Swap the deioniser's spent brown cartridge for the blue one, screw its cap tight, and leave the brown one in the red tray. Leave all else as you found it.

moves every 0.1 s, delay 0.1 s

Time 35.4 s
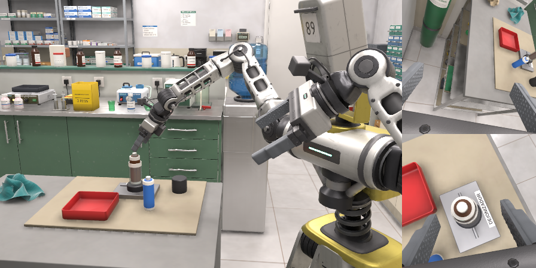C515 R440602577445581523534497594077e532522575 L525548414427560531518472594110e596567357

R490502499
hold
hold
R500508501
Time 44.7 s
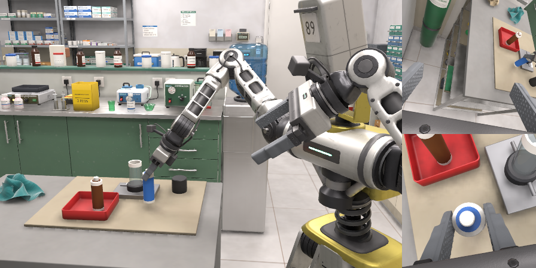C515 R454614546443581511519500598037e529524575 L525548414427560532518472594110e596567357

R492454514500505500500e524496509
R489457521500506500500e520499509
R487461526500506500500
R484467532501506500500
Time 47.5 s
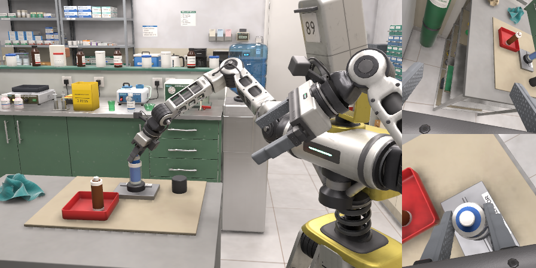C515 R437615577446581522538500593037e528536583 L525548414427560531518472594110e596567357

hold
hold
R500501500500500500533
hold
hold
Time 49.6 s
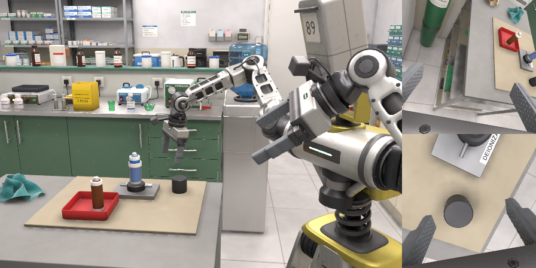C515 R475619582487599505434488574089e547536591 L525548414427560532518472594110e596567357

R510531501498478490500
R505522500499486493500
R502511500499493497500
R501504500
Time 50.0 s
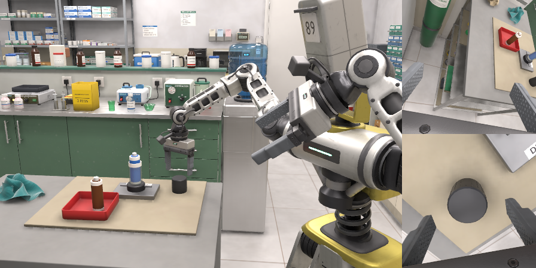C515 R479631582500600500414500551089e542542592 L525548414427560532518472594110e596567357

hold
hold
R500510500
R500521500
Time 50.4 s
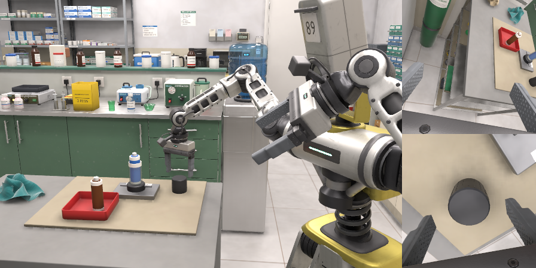C515 R479631582500600500414500551089e542542593 L525548414427560531518472594110e596567357

R500529500
R499529500
R500524499
R500517500
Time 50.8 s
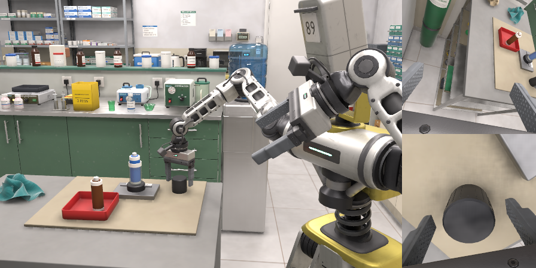C515 R479643582500600500414500551089e537547593 L525548414427560531518472594110e596567357

R500509500
hold
hold
hold
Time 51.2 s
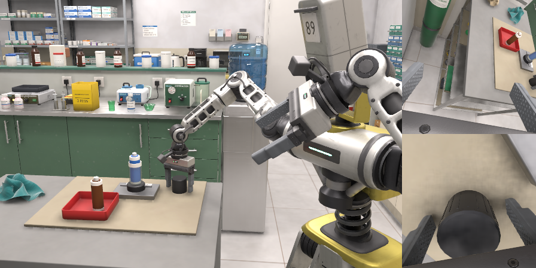C515 R480646582500600500414500551089e536548593 L525548414427560531518472594110e596567357

R500499500500500500460
R500500500500500500460
R500500500500500500460
R500500500500500500460
R500500500500500500490
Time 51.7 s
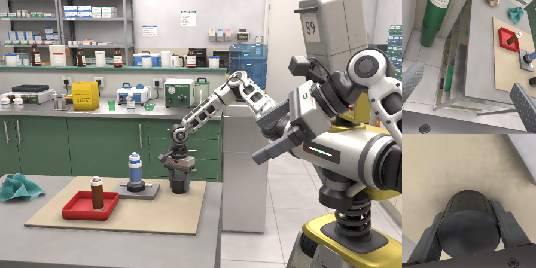C515 R479646582500600500414500551056e536548593 L525548414427560531518472594110e596567357

R500500500500500500490
R500494500500499500490
R499483500500497500500
R497469500500489500500
R495457499500476500500
R491452499500466500500
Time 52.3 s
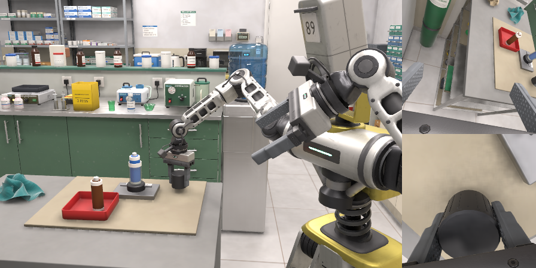C515 R479637582500600500409500541056e540544593 L525548414427560531518472594110e596567357

R487451498500462500500
R481453497500461499500
R476456497501461499500
R469460496500461500500
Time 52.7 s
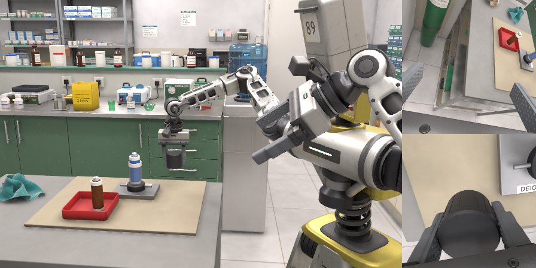C515 R472616581500600500401500486056e540545593 L526548414427560531518472594110e596567357

R464464495500461500500
R468474495500468500500e468530497
R479487497500480500500e478527498
R487494498501489500500e485522498
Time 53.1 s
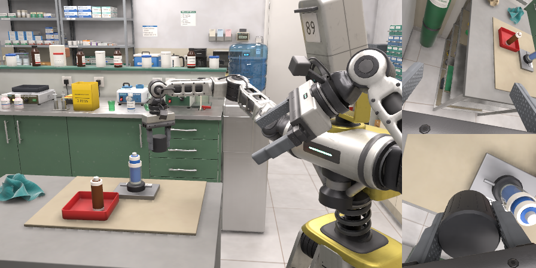C515 R459603579500600499420500440056e529555592 L525548414427560531518472594110e596567357

R490496499501492501500e488520498
R490497498500492500500e486523496
R490496499500492500500e485526495
R490497500500492500500
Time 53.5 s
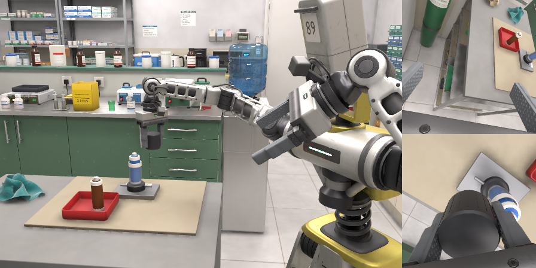C515 R455601578500600500428500431056e523565590 L525548414427560531518472594110e596567357

R490496499500493500500
R491498498500493500500e482522488 Le500500501
R490497497501492500500
R488496498501490500500
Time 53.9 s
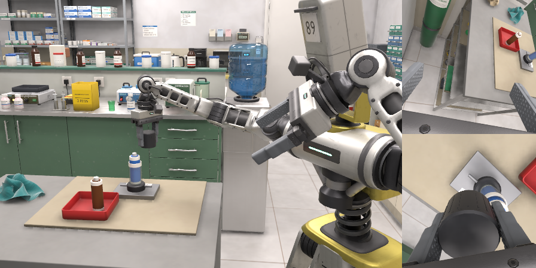C515 R451600578500600500436500423056e515575586 L525548414427560531518472594110e596567357

R484497497500487500500e486494490 Le500500501
R481498498500486500500e485492489
R480498497500486501500e483495486
R482499497500486501500e483498486
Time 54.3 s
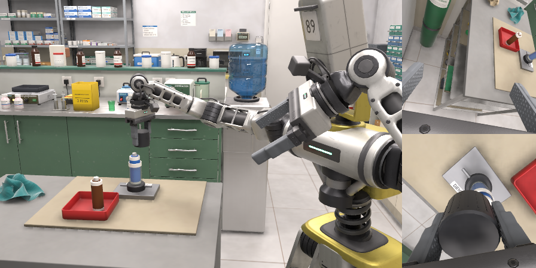C515 R444599577501600500452500413056e509573580 L525548414427560531518472594110e596567357

R487507498500484500500e491500491
R493514500500484500500
R497511500500490500500
hold
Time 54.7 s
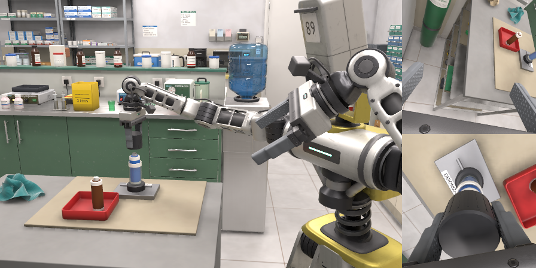C515 R439603576501600500472500404056e506573578 L525548414427560531518472594110e595567357

hold
hold
R500500500
R500505500500498500500
R500513500500496500500
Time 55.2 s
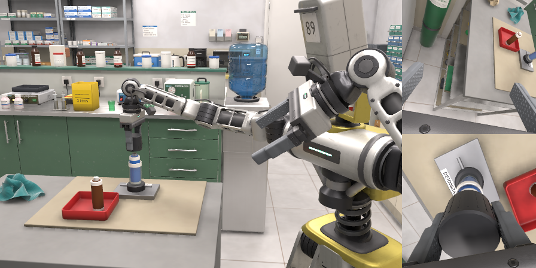C515 R439603576500600500473500404056e506573578 L525548414427560532518472594110e595568357

R500519500500495500500
R500521500500494501500
R500519500500494500500
R500515500500496500500
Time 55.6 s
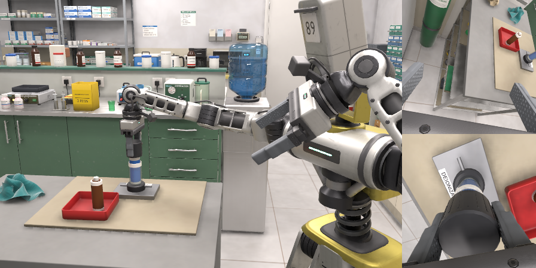C515 R439611576500600500481500402056e509575580 L525548414427560532518472594110e595568357

R500511500500497500500
R500508500500497500500
R500505500
hold
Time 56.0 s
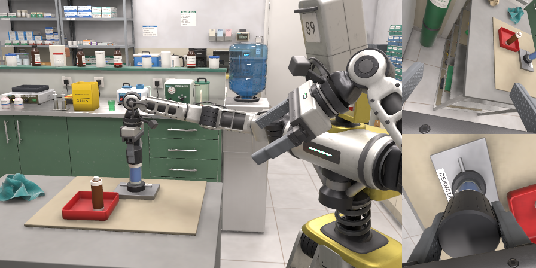C515 R439615576500600500485500401057e509576581 L525548414427560531518472594110e595568357

hold
hold
R499500500500523500500
R499501500500546500500
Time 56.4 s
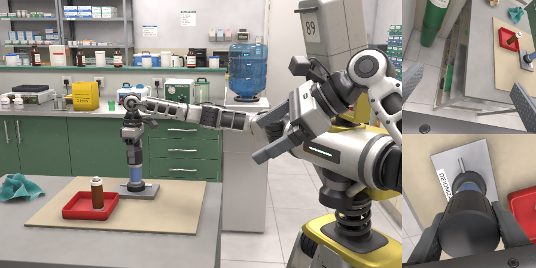C515 R439616576500600500474500403056e509576580 L526548414427560531518472594110e595568357

R499501500500557501500
R499501500500558500500
R499501500500558500500
R499501500500557501500
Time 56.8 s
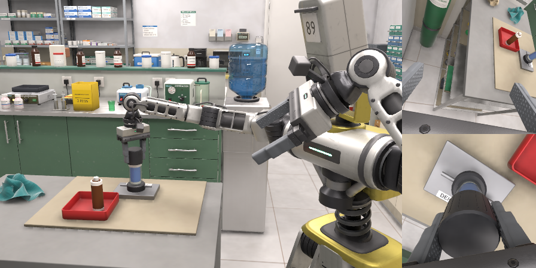C515 R439616576500600500411500454056e509576580 L526548414427560531518472594110e595568357

R499501500500557501500
R499501500500557500500
R499501500500557500500
R499501500501557501500
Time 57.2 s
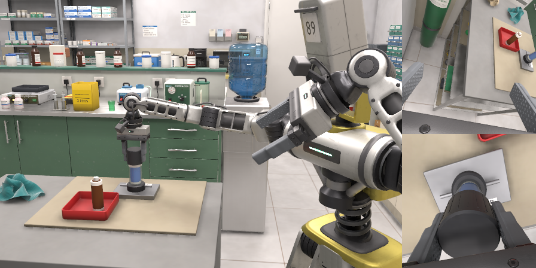C515 R439616576500600499406501535056e509576580 L526548414427560531518472594110e595568357

R499501500501558500500
R499501500500558500500
R499501500501557500500
R499501500501557500500
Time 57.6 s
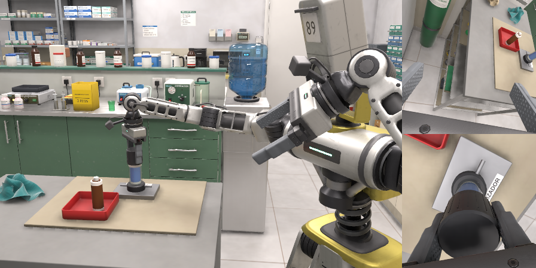C515 R439616576500600499463501593056e509577580 L526548414427560532518472594110e595568357

R499501500500557500500
R499501500501557500500
R499501500501557500500
R499501500500557500500
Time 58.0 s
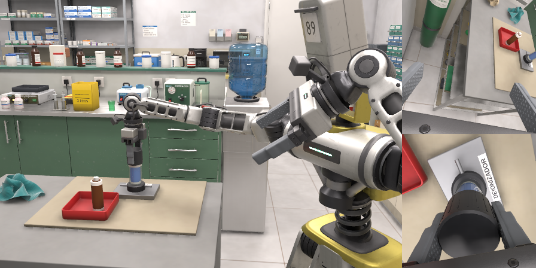C515 R439616576500600499544500590056e509577580 L526548414427560531518472594110e595568357

R499501500500557500500
R499501500501557500500
R499501500500558500500
R499501500500558500500
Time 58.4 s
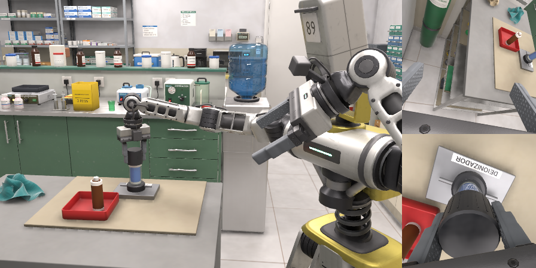C515 R439616576500600499596500528056e509578580 L526548414427560531518472594110e595568357

R499501500500557500500
R499501500500557500500
R499501500500557500500
R499501500500557500500
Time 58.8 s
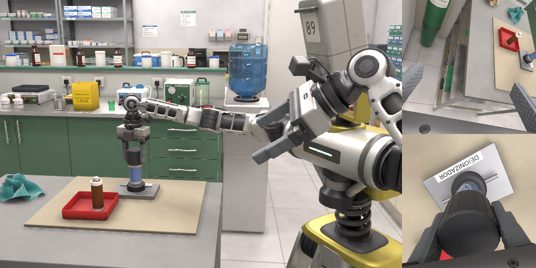C515 R439616576500600500585500448056e509578580 L526548414427560531518472594110e595568357

R499501500500557500500
R499501500500554500500
R499500500500534500500
R499500500500513500500
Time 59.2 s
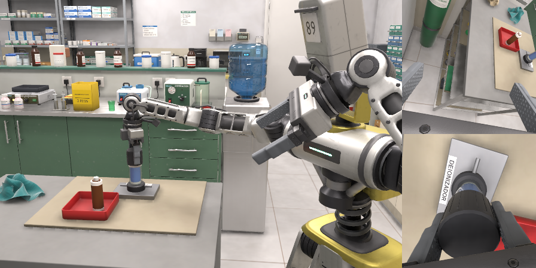C515 R439616576500600500531500405056e509579580 L526548414427560531518472594110e595568357

hold
hold
R500500500500500500500
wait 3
R499500500500478500513
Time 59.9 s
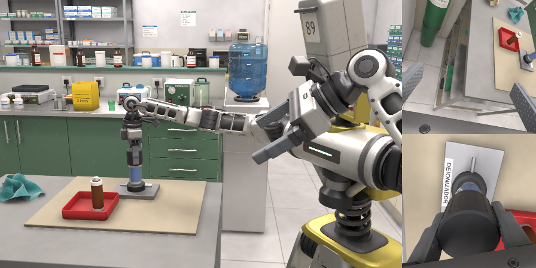C515 R439616576500600500529500404056e509579580 L525548414427560531518472594110e595568357

R499500500500456500500
R500500500500447500500
R500500500501448500500
R500500500501448500500
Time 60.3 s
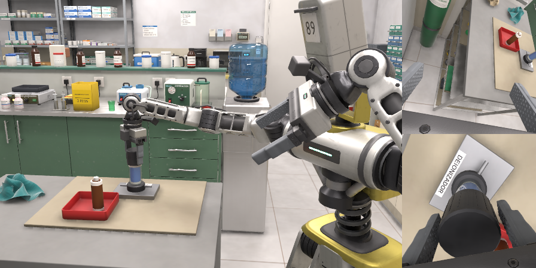C515 R439616576500600500577500437069e509578580 L525548414427560531518472594110e595568357

R500500500500447500500
R500500500500447500500
R500500500500447500500
R500500500500447499500
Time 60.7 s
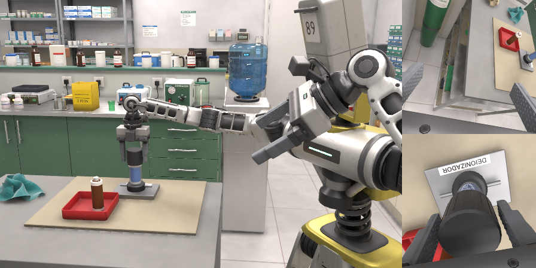C515 R439616576500600500600500508069e509578580 L525548414427560531518472594110e595568357

R500500500500447499500
R500500500500447500500
R500500500500447500500
R500500500500448500500
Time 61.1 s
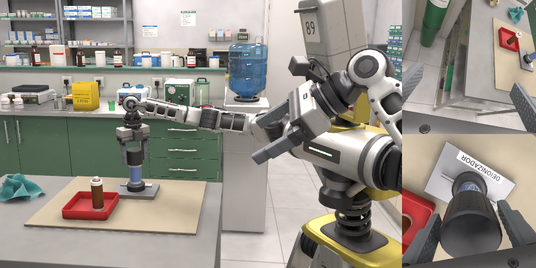C515 R439616576500600500566500576069e509578580 L525548414427560531518472594110e595568357

R500500500500448500500
R500500500500447500500
R500500500500447500500
R500500500500447500500
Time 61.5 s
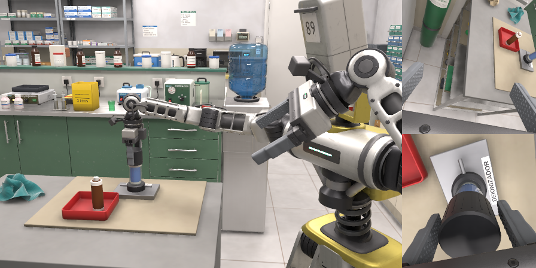C515 R439616576500600500495500600069e509577580 L525548414427560531518472594110e595568357

R500500500500447500500
R500500500500447500500
R500500500500448500500
R500500500500448500500
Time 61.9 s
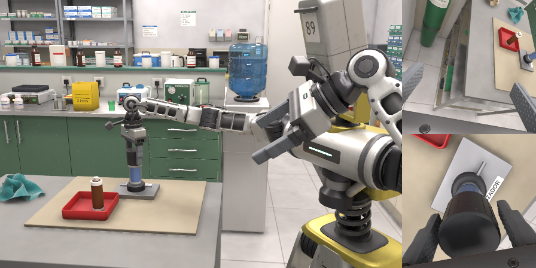C515 R439616576500600500426500568069e509577580 L525548414427560531518472594110e595568357

R500500500500447500500
R500500500500447500500
R500500500500447500500
R500500500500447500500
